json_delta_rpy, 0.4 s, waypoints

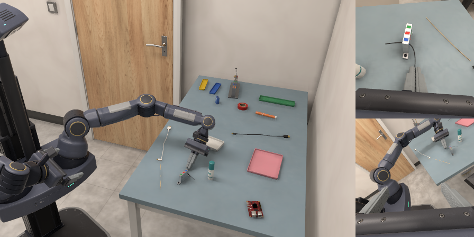R 410 -37 311, -31 83 -47, 91 11 -41, 110. L 503 492 17, 8 -68 -72, -99 -12 0, 1. Base. Camera 1243 -407 1032, -56 62 -54, 74 68 1

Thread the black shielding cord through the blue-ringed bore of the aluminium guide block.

{"right": {"position": {"x": -0.3, "y": 0.2, "z": 0.1}, "rotation": {"roll": 0.1, "pitch": -0.1, "yaw": 0.0}}, "left": {"position": {"x": 1.8, "y": 0.4, "z": -0.7}, "rotation": {"roll": -0.1, "pitch": 0.1, "yaw": -2.0}, "grip": 0.11}}
